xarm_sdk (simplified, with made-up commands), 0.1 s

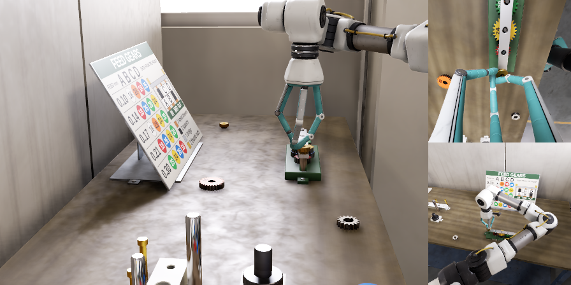R 342 -400 967, 1 0 -100, -31 95 0, 19, tips 0 -10 197, -20 0 186, -6 -16 192. Base. Camera 1200 430 1324, -57 -77 -28, -80 60 -1
arm.set_servo_cartesian([342.2, -400.2, 966.9, -179.8, 0.7, -162.1])
arm.set_gripper_position(92)
arm.move_thumb(0.0, -9.9, 196.6)
arm.move_index(-20.0, 0.3, 186.4)
arm.move_middle(-6.3, -16.4, 191.8)
base.move(0.0, 0.0, 0.0)

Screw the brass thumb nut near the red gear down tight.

arm.set_servo_cartesian([338.5, -394.2, 967.5, -180.2, 0.5, -161.8])
arm.set_gripper_position(57)
arm.move_thumb(0.0, -0.9, 193.3)
arm.move_index(-5.2, -0.9, 191.7)
arm.move_middle(4.7, -7.0, 190.5)
base.move(0.0, 0.2, 0.0)
